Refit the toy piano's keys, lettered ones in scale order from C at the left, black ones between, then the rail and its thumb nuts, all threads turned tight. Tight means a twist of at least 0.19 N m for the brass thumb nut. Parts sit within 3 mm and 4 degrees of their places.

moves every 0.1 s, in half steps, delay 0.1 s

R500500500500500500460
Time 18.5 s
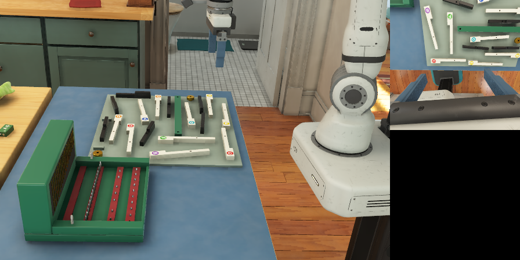C528 R519608561500600501485499599110e600513536

R502512498500500500460
R506530496500500500460
R512554495500514500460
R516574495500536500460
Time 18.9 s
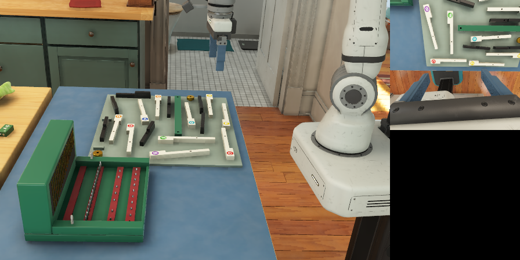C528 R520612560500600501486499599095e600513536

R518580493500556500460
R516576493500570500460
R516570495500578500460
R514564495500580500460
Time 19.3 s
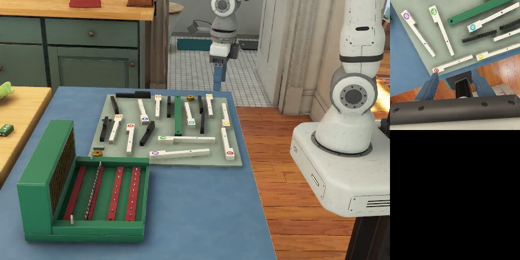C528 R523629558500600501529499596059e595514537

R514562495500580500464
R514562495500580500500
R514562495500580500500
R514564495500580500500
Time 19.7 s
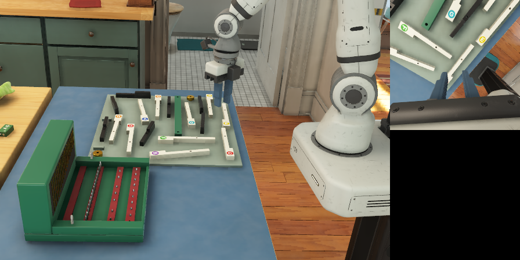C528 R526642557501600501577499564023e587515539

R514566493500576502500
R514566495500570502500
R514560495500554500500
R512550497500534500500
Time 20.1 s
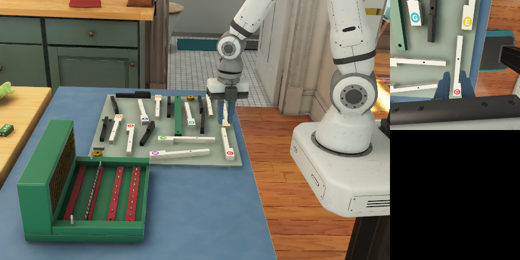C528 R529656556500600500599500516018e577518542

R506530496500516502500
R504512498
R502502500500500500500
hold
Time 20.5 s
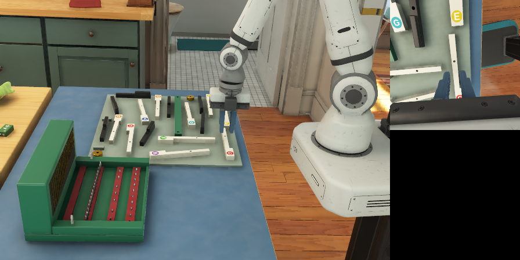C528 R531661555500600500600500505018e571520544

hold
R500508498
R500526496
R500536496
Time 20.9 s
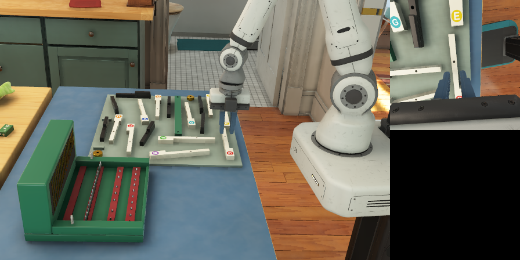C528 R531663555500600500600500505018e570521544

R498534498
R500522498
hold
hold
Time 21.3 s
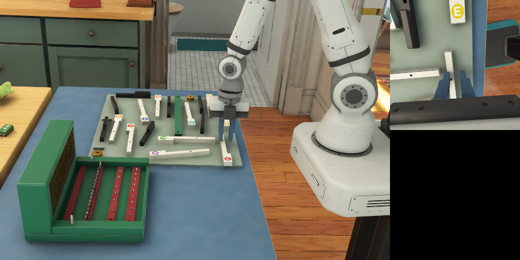C528 R531668555500600500600500505018e564523546

R502494500
R502480500
R502468500500498498500
R502468498
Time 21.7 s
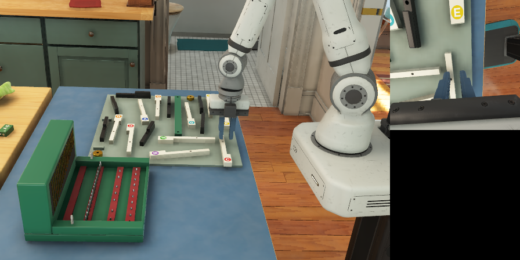C528 R531666555500600500600500505018e566523545

R500480498
hold
hold
hold
R500480496
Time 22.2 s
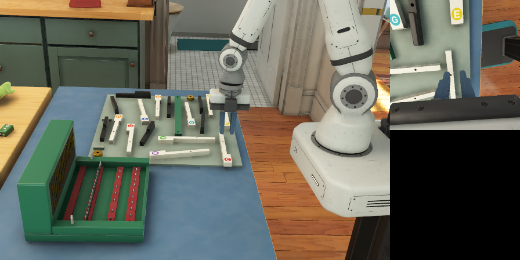C528 R531662554501600500600499506018e570521544

R500458492
R503430484
R503408476
R503390472
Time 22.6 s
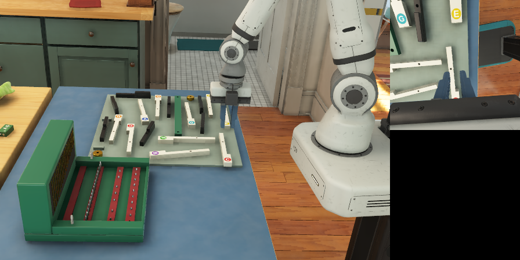C528 R531654553501600500600499506018e579517541

R503384472498500500500
R501390474
R501404476
R501428482
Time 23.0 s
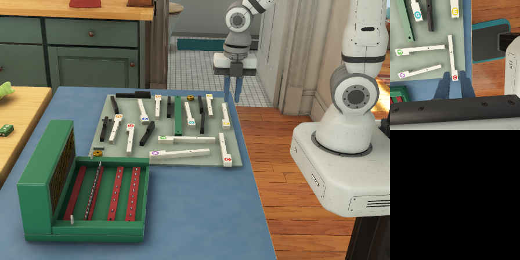C528 R532633548500600500600500506018e601513535

R501450488
R500476496
hold
R500500500
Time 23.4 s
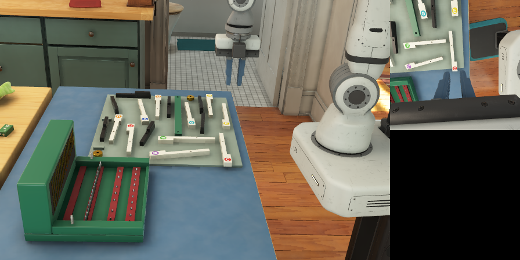C528 R532619545500600500600500506018e610513533

hold
R500502500
R498518502
R498538502
R494568504
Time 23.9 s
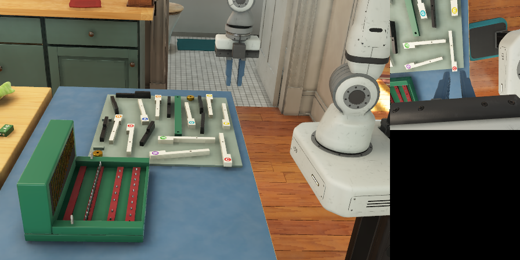C528 R532621545500600500600500506018e609513533

R494590506
R492606506
R492612506
R492606506
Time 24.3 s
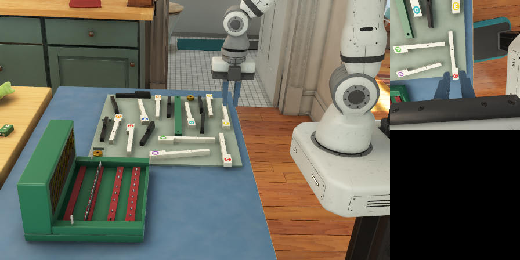C528 R531635545501600500600499506018e594514536

R494594506500502502500
R496570504
R498546502
R500522500
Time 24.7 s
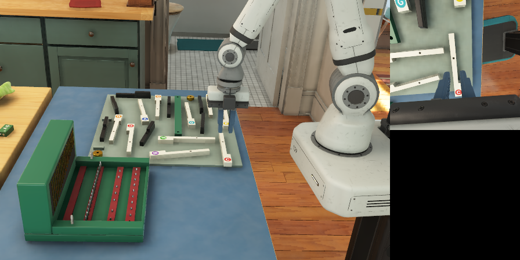C528 R529658547500600499600500505018e574519539

R500508500
hold
hold
R500516498
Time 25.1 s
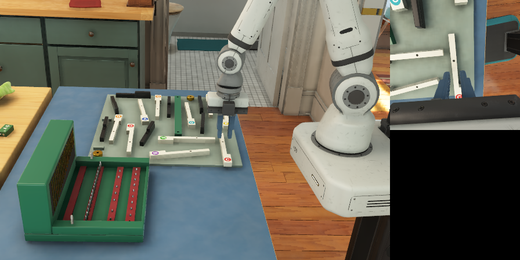C528 R529661547500600499600500505018e571520540

R500534496502500500500
R500540498
R498532500
R500518500
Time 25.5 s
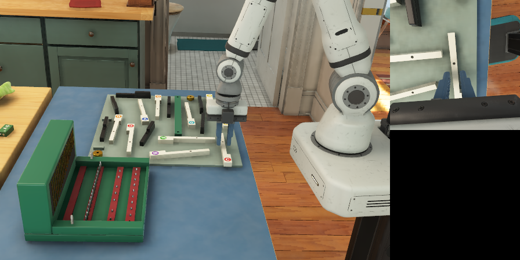C528 R529667546500600500600500505018e565523540

hold
hold
hold
R500500500500500500482
hold
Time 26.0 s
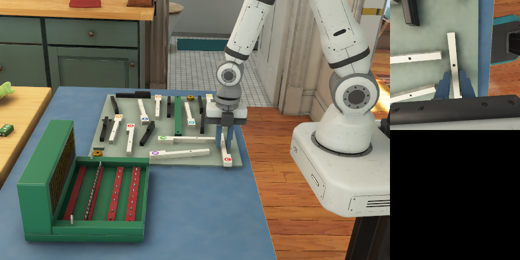C528 R529669546500600500600500505018e562524541

hold
hold
hold
hold
R502496500
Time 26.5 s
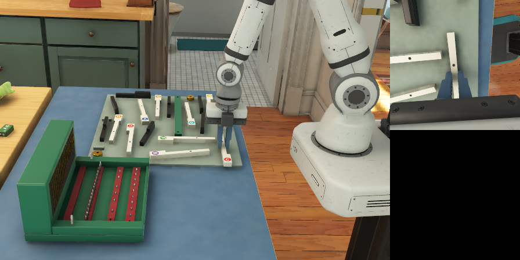C528 R529669546500600500600500505011e562524541

R502476500
R498454498
R491430488500494500500
R481422471500488500500
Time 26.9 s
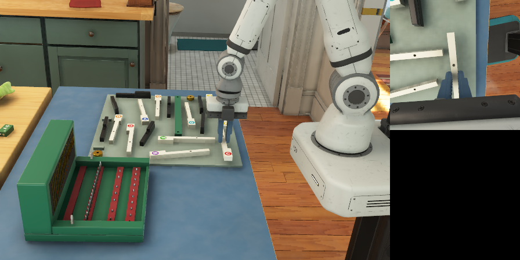C528 R528663546500600500600500506011e567522540

R463440442500476500500
R444468417498464498500
R430490399498452498500
R425500389498446500500
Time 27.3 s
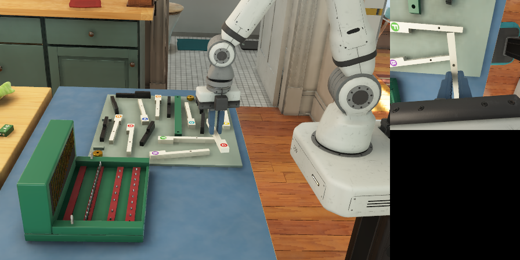C528 R519652533501600501597499526011e575518534

R425502385498440500500
R423502385498436500500
R423502387498432500500
R425502387498432502500
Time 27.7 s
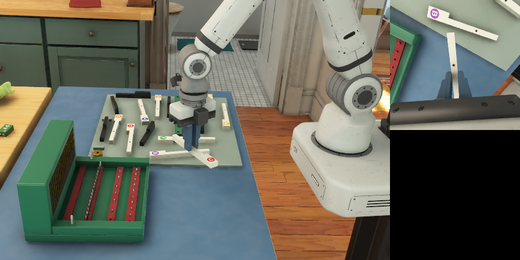C528 R505652512501600501580499560011e564523524

R425502387498432502500
R423502387498434500500
R423502387498436500500
R423502387498440502500
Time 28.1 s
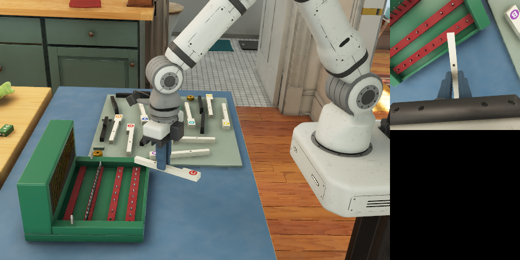C528 R486652486501600501537499593011e553532513

R425502387498444502500
R425504391500452500500
R424506399500466500500
R428510413498480502500
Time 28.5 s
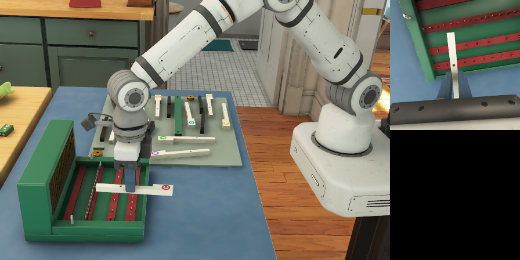C528 R470652463501600501500499600011e542545501

R440514445
R455516474
R472512493
R490506500500500500500
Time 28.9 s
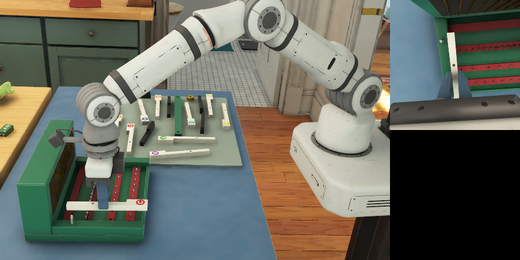C528 R458654452500600500494500600011e533559493

hold
hold
hold
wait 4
R488508499
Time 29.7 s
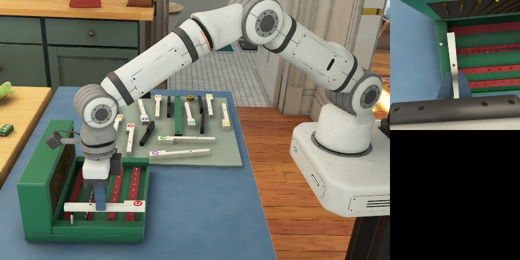C528 R458655453500600500494500600011e532560493

R480518499500502502500
R484516499
R494504500
hold
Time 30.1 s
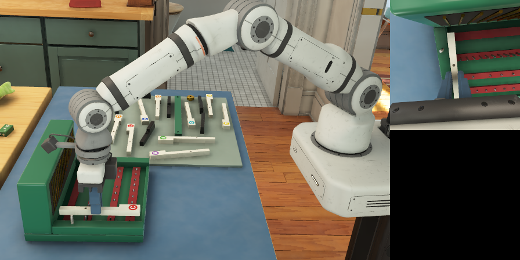C528 R455658452500600500495500600011e531564493

hold
hold
R500502500
R500506500
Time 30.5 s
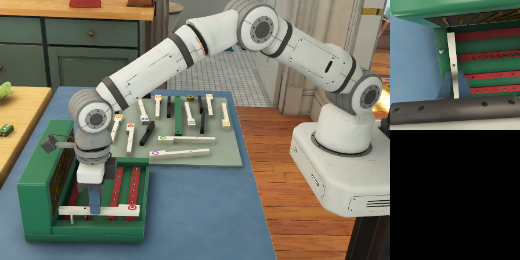C528 R455657452499600500495500600011e531564493

R500508500
R502508500
R502506500
R500506500
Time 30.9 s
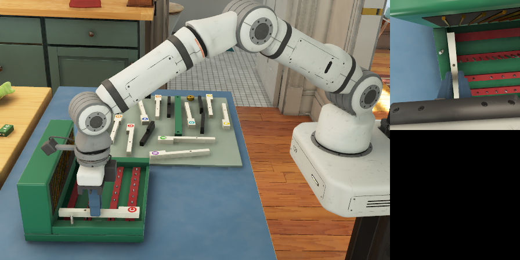C528 R455659452499600500495500600011e530564492

R500508500
R500508500
R502508500
R500508500
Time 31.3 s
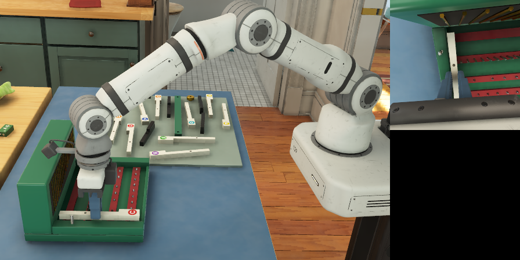C528 R455661452499600500495500600011e530565492

R500508500
R500506500
hold
hold
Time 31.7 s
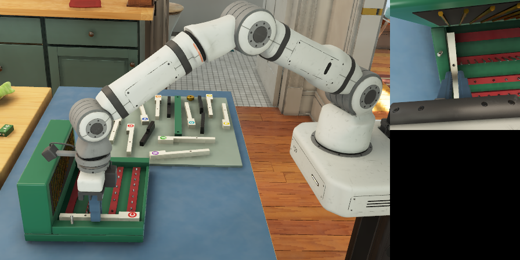C528 R455662452499600500495500600011e529566492

hold
R500500500500500500510
R500500500500500500508
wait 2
R500488500
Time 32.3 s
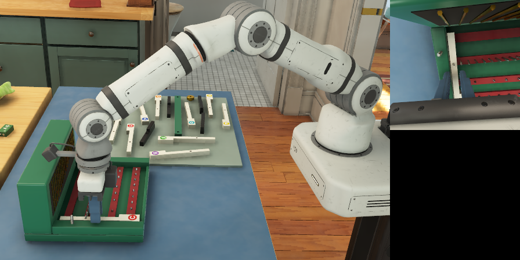C528 R455662452499600500495500600019e529566492

R500468502
R499452514500496502500
R499452534500490500500
R495466566500482500500
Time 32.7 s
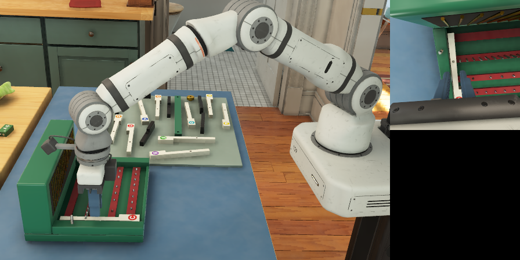C528 R454657453499600500494500600019e531563493

R490484598500472500500
R489496622500460500500
R488500632500452500500
R490502634500448500500
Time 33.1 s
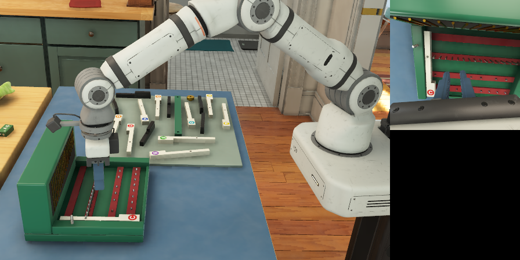C528 R453653472499600500474500597019e532555503

R488500634502446500500
R488500634502442500500
R488500634500440500500
R490502634500440500500
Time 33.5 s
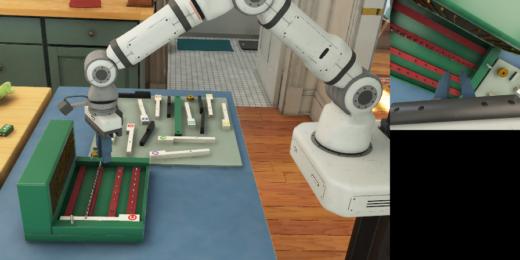C528 R451653500499600500439500579019e531550517

R490502634502440500500
R490502634502442500500
R488502634502444500500
R488502634500446502500
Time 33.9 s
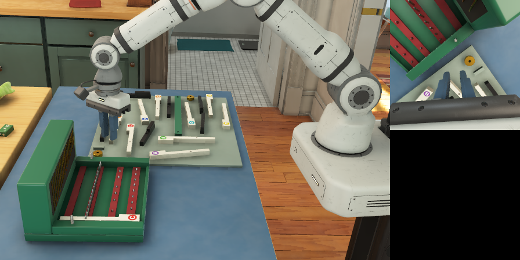C528 R449654528500600500411500546019e530550531

R490502632500448502500
R491506622502456500500
R492516602502466500500
R493528570502476500500
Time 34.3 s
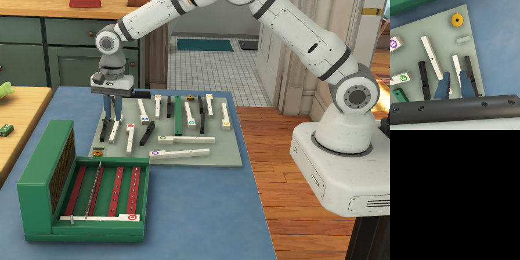C528 R448654556500600499401500511019e528553545

R498538538502486500500
R499534514
R500518504500498502500
hold
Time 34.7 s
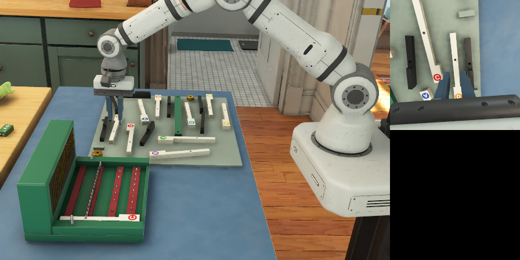C528 R447661566500600500400500499019e526558550

hold
hold
hold
R498516500
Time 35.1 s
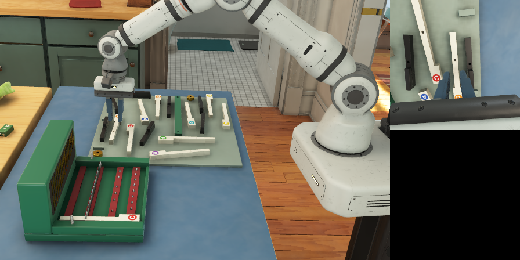C528 R447662566500600500400500498019e526557550

R498532500
R498538500
R498530500
R500516500
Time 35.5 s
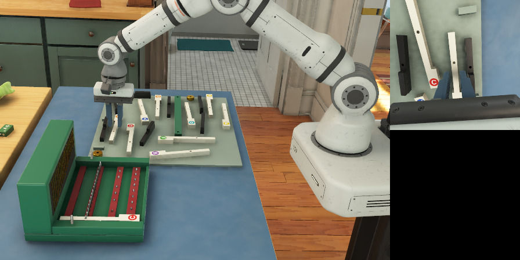C528 R446667566500600500400500498019e524560551

hold
hold
hold
R500500500
R500500500500500498481
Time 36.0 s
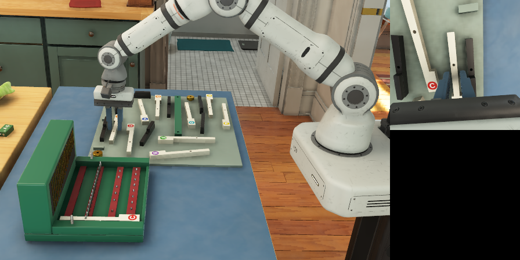C528 R446669566500600500400500498019e523561551

hold
hold
hold
R500496500
R500476500
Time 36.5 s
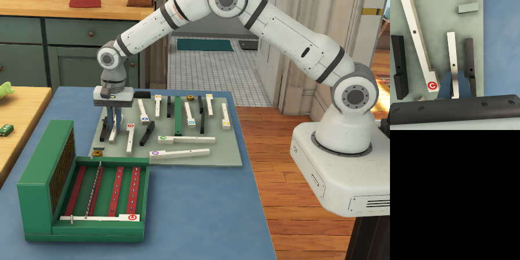C528 R446669566500600500400500498011e523562551

R502452498500502502500
R507428488500506502500
R515418473500512500500
R529434441500524498500
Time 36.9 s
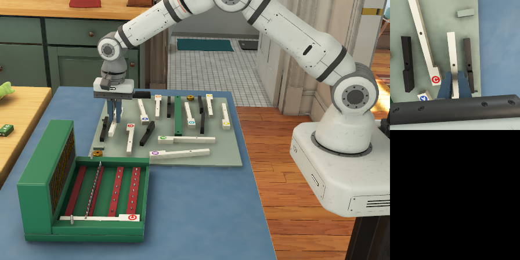C528 R447660565499600500400499500011e526557550

R542460412500536498500
R545484388500548498500
R542494376500556500500
R530498367498562500500
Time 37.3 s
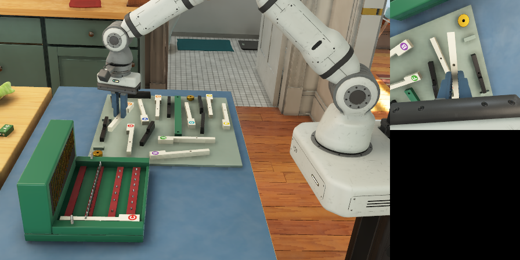C528 R454651548500600500403500525011e534546541

R520498365498566500500
R512500364498568498500
R506502364498568498500
R506502364500566500500
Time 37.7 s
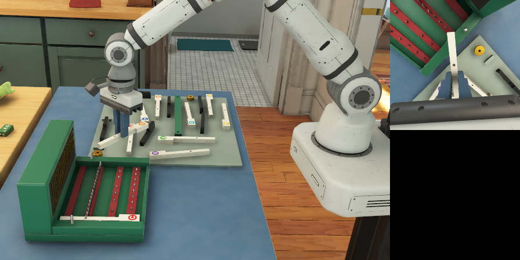C528 R458651520499600500425499566011e537543527

R506500364500566500500
R508500362498562500500
R506500364498558500500
R506502366500552500500
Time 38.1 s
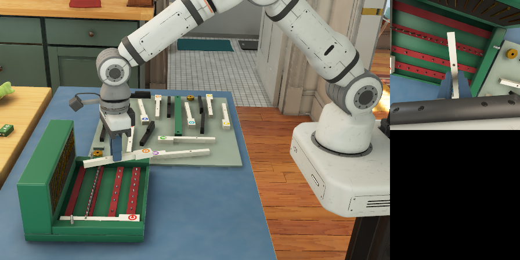C528 R459651491499600501464499593011e536546513

R506502372500544500500
R499510396498526500500
R487518423498510500500
R476528457
